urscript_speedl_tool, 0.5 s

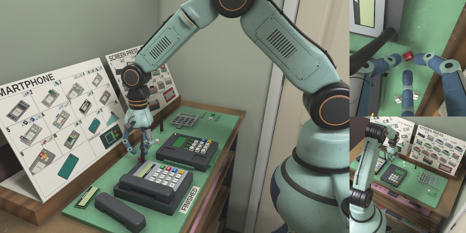R -107 470 767, 2 100 -7, -75 6 66, 24, tips 0 -20 147, 17 10 147, -17 10 146. Base. Camera 526, 1 41 91, 100 -2 0

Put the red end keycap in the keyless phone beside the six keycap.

speedl(in_tool([-0.002, 0.003, 0.047, 0.00, 0.00, 0.00]), a=5)
rq_move(212)
set_thumb([0.000, 0.000, 0.000])
set_index([0.000, 0.000, 0.000])
set_middle([0.000, 0.000, 0.000])
set_base([0.000, 0.000, 0.000])
